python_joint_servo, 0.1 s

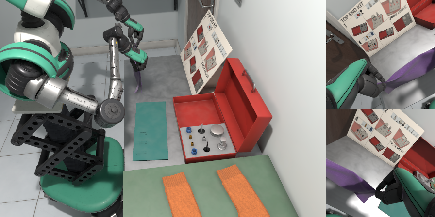R joints 60 13 -61 119 30 -112 76, 404 55 143, -11 9 -99, 99 -1 -11, 0, tips 15 36 125, 18 50 125, 7 45 63, -10 43 56, -22 42 51. L joints 39 97 -34 136 72 -59 50, 402 284 143, -12 -8 -99, -99 1 12, 0, tips 15 -35 124, 17 -50 125, 6 -45 63, -10 -43 56, -22 -42 51. Torso joints 236. Base. Camera 431 -915 836, 6 71 -70, 99 -11 -3
right.servo_j([1.056, 0.233, -1.068, 2.075, 0.520, -1.953, 1.320])
right.gripper.move(0.000)
right.move_thumb(0.015, 0.036, 0.125)
right.move_index(0.018, 0.050, 0.125)
right.move_middle(0.007, 0.045, 0.063)
right.move_ring(-0.010, 0.043, 0.056)
right.move_little(-0.022, 0.042, 0.051)
left.servo_j([0.674, 1.693, -0.595, 2.375, 1.263, -1.032, 0.874])
left.gripper.move(0.000)
left.move_thumb(0.015, -0.035, 0.124)
left.move_index(0.017, -0.050, 0.125)
left.move_middle(0.006, -0.045, 0.063)
left.move_ring(-0.010, -0.043, 0.056)
left.move_little(-0.022, -0.042, 0.051)
torso.move(0.236)
base.move(0.000, 0.000, 0.000)

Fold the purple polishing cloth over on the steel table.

right.servo_j([1.055, 0.231, -1.065, 2.072, 0.526, -1.955, 1.319])
right.move_thumb(0.017, 0.060, 0.115)
right.move_index(0.021, 0.027, 0.115)
right.move_ring(-0.011, 0.043, 0.056)
right.move_little(-0.021, 0.041, 0.052)
left.servo_j([0.674, 1.689, -0.595, 2.372, 1.267, -1.034, 0.870])
left.move_thumb(0.017, -0.056, 0.116)
left.move_index(0.021, -0.029, 0.115)
left.move_middle(0.006, -0.044, 0.063)
left.move_little(-0.021, -0.041, 0.051)
